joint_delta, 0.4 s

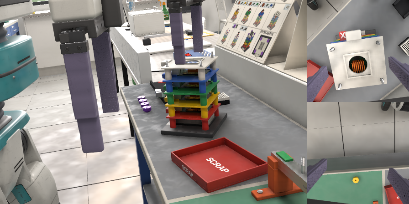R joints -28 111 26 105 107 -82 23, 403 -429 208, 0 0 -100, 0 100 0, 128. L joints 95 10 -88 65 93 -95 34, 542 39 197, 0 0 -100, 37 93 0, 128. Torso joints 380. Base. Camera 510 -901 379, -7 95 -30, 99 4 -11

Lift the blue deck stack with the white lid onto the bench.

R500500500500500499500500 L467504472511484546504500
